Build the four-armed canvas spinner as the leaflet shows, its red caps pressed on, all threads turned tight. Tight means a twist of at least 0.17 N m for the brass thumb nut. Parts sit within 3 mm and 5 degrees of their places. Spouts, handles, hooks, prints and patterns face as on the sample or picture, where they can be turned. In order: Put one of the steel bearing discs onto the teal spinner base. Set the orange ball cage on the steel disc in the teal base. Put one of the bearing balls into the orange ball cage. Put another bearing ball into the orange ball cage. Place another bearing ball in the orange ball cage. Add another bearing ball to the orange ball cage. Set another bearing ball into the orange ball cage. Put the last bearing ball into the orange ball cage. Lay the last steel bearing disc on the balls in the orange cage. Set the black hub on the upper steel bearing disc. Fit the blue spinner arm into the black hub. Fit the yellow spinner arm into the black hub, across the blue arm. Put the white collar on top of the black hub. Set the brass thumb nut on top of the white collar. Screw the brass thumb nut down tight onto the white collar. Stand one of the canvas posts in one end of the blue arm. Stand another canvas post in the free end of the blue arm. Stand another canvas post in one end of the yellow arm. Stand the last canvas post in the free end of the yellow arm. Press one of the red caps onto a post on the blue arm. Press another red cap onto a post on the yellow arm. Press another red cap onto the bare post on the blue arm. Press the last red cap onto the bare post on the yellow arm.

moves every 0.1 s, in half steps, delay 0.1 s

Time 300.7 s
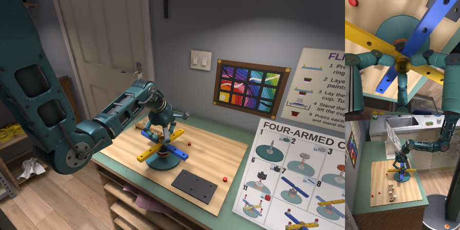C530 R488612394500600500434500425032t500476636i521512637m479512637e442562325

R500502500500512500500t500505501i495497500m505497500
R500502500500528500500
R500500500500560500500t500504500i495497500
R500500500500588500500t500499499i499500499m501499499
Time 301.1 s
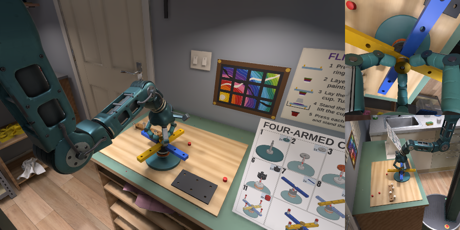C530 R488612394500600500427500432026t500479637i518510637m481511637e442562325

R500500500500602500500t500501498i497498497m504498497
R500500500500606500500t500504497i494497495m507496495
R502500501498608499500t500506496i492496495m509495494
R502498501498606499500t500505497m508495495
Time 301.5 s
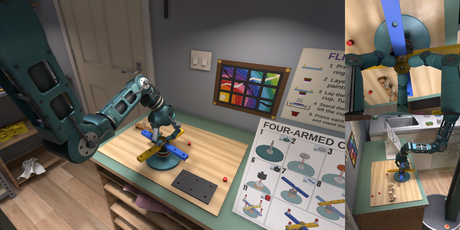C530 R488613394500600500400500495024t500479636i517510636m482510636e444561333

R502498501500606500500
R502496501500598500500
R502496501500562500500
hold
